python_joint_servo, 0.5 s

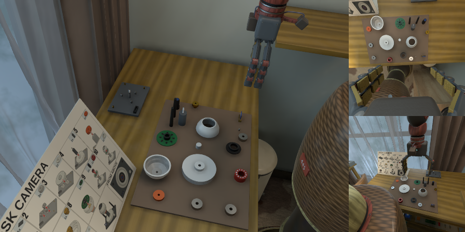R joints 36 -3 38 119 0 26 -26, 336 -217 317, 0 0 -100, -17 -99 0, 132. Torso joints 411. Camera 563 521 829, -2 -72 -69, -100 -4 6
arm.servo_j([0.621, -0.060, 0.666, 2.069, 0.005, 0.460, -0.457])
arm.gripper.move(0.132)
torso.move(0.411)

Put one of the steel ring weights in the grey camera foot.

arm.servo_j([0.621, -0.056, 0.668, 2.069, 0.004, 0.453, -0.457])
torso.move(0.364)
